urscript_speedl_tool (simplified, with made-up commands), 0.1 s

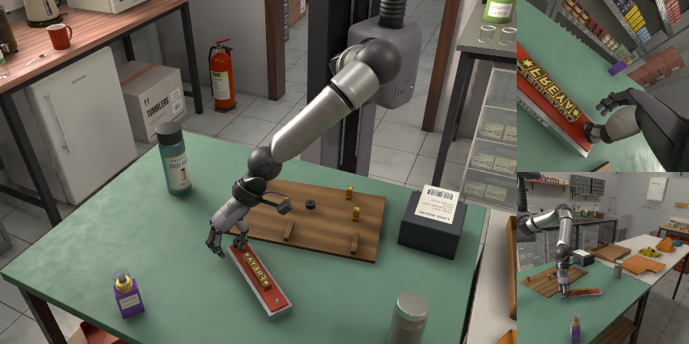R -94 708 690, 0 100 0, -89 0 -45, 29, tips 21 20 104, 20 61 105, 5 61 105, -9 34 55. Base. Camera 749, -3 59 80, 100 5 0

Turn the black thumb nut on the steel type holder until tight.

speedl(in_tool([0.007, -0.003, 0.009, 0.04, -0.05, -0.98]), a=5)
rq_move(152)
set_thumb([0.000, 0.000, 0.000])
set_index([0.000, 0.000, 0.000])
set_middle([0.000, 0.000, 0.000])
set_ring([0.000, 0.000, 0.000])
set_base([0.000, 0.000, 0.00])
